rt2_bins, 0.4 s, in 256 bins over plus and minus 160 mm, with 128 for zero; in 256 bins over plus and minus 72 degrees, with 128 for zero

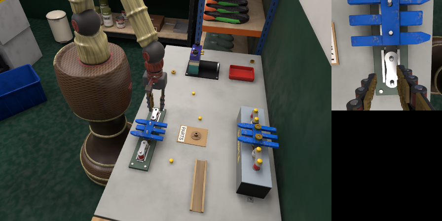R 404 -249 897, 1 0 -100, -100 7 -1, 34. Base. Camera 562 -970 1623, -11 69 -72, 99 16 0

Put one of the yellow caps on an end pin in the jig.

0 192 140 127 128 128 128 189 128 128 128
